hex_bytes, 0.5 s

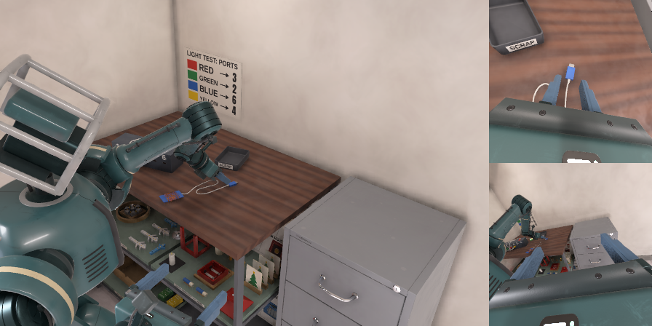R -77 538 531, 49 7 87, 87 2 -50, 110. L -54 800 1311, 59 72 36, 53 0 -85, 36. Base. Camera 842, 1 49 87, 100 -3 0

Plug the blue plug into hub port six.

8008008008008008000008238019E1800800800AD1800800800
